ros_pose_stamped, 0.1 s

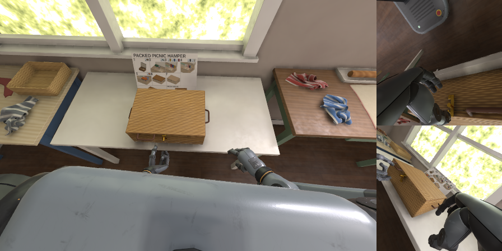R 288 -187 972, 29 17 -94, 81 49 34, 29, tips 17 15 123, 26 77 125, 6 44 75, -13 40 66. L 310 173 892, 99 6 -13, 8 49 87, 55, tips 16 -11 124, 27 -83 125, 6 -83 125, -13 -40 67. Base. Head 6 63. Camera 113 5 1599, 45 5 -89, 10 -99 0
right_pose: {position: {x: 0.2883, y: -0.1874, z: 0.9719}, orientation: {x: 0.484, y: 0.858, z: 0.148, w: 0.087}}
right_gripper: {position: 0.0289}
right_thumb: {thumb_x: 0.0167, thumb_y: 0.0154, thumb_z: 0.1234}
right_index: {index_x: 0.0263, index_y: 0.0775, index_z: 0.1253}
right_middle: {middle_x: 0.0056, middle_y: 0.0440, middle_z: 0.0746}
right_ring: {ring_x: -0.0131, ring_y: 0.0402, ring_z: 0.0664}
left_pose: {position: {x: 0.3098, y: 0.1734, z: 0.8918}, orientation: {x: 0.360, y: 0.659, z: 0.351, w: 0.560}}
left_gripper: {position: 0.0547}
left_thumb: {thumb_x: 0.0164, thumb_y: -0.0114, thumb_z: 0.1236}
left_index: {index_x: 0.0268, index_y: -0.0827, index_z: 0.1250}
left_middle: {middle_x: 0.0056, middle_y: -0.0826, middle_z: 0.1247}
left_ring: {ring_x: -0.0131, ring_y: -0.0400, ring_z: 0.0666}
base: {forward: 0.0000, left: 0.0000, turn_left: 0.000}
head: {pan: 0.101, tilt: 1.098}

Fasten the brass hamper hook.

right_pose: {position: {x: 0.2884, y: -0.1868, z: 0.9720}, orientation: {x: 0.484, y: 0.858, z: 0.147, w: 0.087}}
right_gripper: {position: 0.0290}
right_thumb: {thumb_x: 0.0168, thumb_y: 0.0156, thumb_z: 0.1234}
right_index: {index_x: 0.0260, index_y: 0.0776, index_z: 0.1253}
right_middle: {middle_x: 0.0056, middle_y: 0.0441, middle_z: 0.0741}
right_ring: {ring_x: -0.0132, ring_y: 0.0402, ring_z: 0.0665}
left_pose: {position: {x: 0.2953, y: 0.1778, z: 0.8962}, orientation: {x: 0.311, y: 0.691, z: 0.309, w: 0.575}}
left_gripper: {position: 0.0820}
left_thumb: {thumb_x: 0.0164, thumb_y: 0.0030, thumb_z: 0.1235}
left_index: {index_x: 0.0286, index_y: -0.0962, index_z: 0.1249}
left_middle: {middle_x: 0.0056, middle_y: -0.0963, middle_z: 0.1247}
left_ring: {ring_x: -0.0133, ring_y: -0.0399, ring_z: 0.0660}
